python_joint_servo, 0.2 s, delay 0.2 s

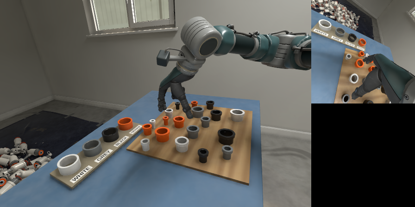R joints 54 81 -43 124 62 -97 75, 443 -353 169, -9 6 -99, 77 -63 -11, 96, tips 15 -12 123, 24 105 124, 6 106 125, -10 40 66, -21 39 60. Torso joints 632. Base. Camera 376 124 406, 23 -89 -40, -97 -22 -9
arm.servo_j([0.950, 1.412, -0.752, 2.172, 1.075, -1.689, 1.310])
arm.gripper.move(0.096)
arm.move_thumb(0.015, -0.012, 0.123)
arm.move_index(0.024, 0.105, 0.124)
arm.move_middle(0.006, 0.106, 0.125)
arm.move_ring(-0.010, 0.040, 0.066)
arm.move_little(-0.021, 0.039, 0.060)
torso.move(0.632)
base.move(0.000, 0.000, 0.000)

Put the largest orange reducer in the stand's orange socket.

arm.servo_j([1.158, 1.466, -1.040, 2.160, 1.006, -1.693, 1.481])
arm.move_middle(0.005, 0.106, 0.125)
